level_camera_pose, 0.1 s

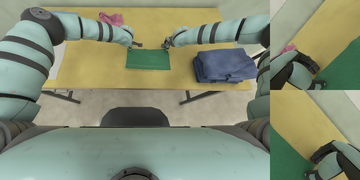R 214 508 478, 0 100 0, 1 0 100, 25, tips 12 21 105, 18 58 106, 3 58 105. L -33 507 483, 0 100 0, -1 0 -100, 25, tips 13 -21 104, 18 -59 105, 3 -59 106. Base. Head 0 63. Camera 1325, 0 95 32, 100 0 0
R553627369500600500501500600025t500500500i500500500m500500500 L492627371500600500499500400025t500500500i500500500m500500500 B500500500 E500500

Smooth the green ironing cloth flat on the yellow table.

R553628370500600500501500600025 E500499
